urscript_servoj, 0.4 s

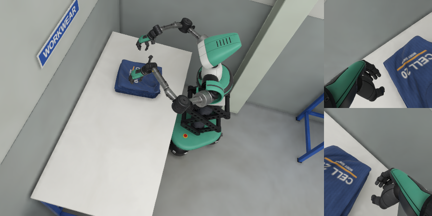R joints 106 44 -74 96 70 -87 50, 595 -157 1044, -5 1 -100, 100 -1 -5, 30, tips 15 24 124, 21 69 125, 4 70 125, -12 70 122, -27 72 109. L joints 127 44 -102 97 83 -73 54, 594 147 1036, -6 -1 -100, -100 1 6, 30, tips 15 -25 124, 21 -69 125, 4 -70 125, -13 -70 122, -27 -72 109. Torso joints 192. Base. Camera 460 1340 2623, -4 -53 -85, -99 -12 12
servoj([1.8545, 0.7690, -1.2928, 1.6748, 1.2133, -1.5258, 0.8729]) # right
rq_move(175) # right
set_thumb([0.015, 0.024, 0.124]) # right
set_index([0.021, 0.069, 0.125]) # right
set_middle([0.004, 0.070, 0.125]) # right
set_ring([-0.012, 0.070, 0.122]) # right
set_little([-0.027, 0.072, 0.109]) # right
servoj([2.2222, 0.7637, -1.7813, 1.6859, 1.4453, -1.2749, 0.9501]) # left
rq_move(176) # left
set_thumb([0.015, -0.025, 0.124]) # left
set_index([0.021, -0.069, 0.125]) # left
set_middle([0.004, -0.070, 0.125]) # left
set_ring([-0.013, -0.070, 0.122]) # left
set_little([-0.027, -0.072, 0.109]) # left
set_torso([0.192])
set_base([0.000, 0.000, 0.0000])

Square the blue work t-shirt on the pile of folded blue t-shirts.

servoj([1.8564, 0.7743, -1.2908, 1.6861, 1.2144, -1.5296, 0.8780]) # right
rq_move(174) # right
set_thumb([0.015, 0.024, 0.125]) # right
servoj([2.2269, 0.7694, -1.7801, 1.6972, 1.4446, -1.2781, 0.9552]) # left
set_middle([0.004, -0.070, 0.126]) # left
set_base([0.026, 0.000, -0.0017])
